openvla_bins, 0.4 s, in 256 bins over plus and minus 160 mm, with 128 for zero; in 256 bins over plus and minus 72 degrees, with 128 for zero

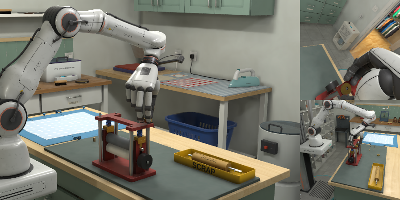R -8 60 1715, -2 97 23, -29 21 -93, 37, tips 21 38 177, 34 96 177, 8 96 178, -15 58 88, -31 56 79. Base. Camera 660, 1 -98 -21

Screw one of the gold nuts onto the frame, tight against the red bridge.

128 127 128 129 48 110 69 128 128 128 128 128 129 128 128 128 128 128 130 128 128 129 128 128 128
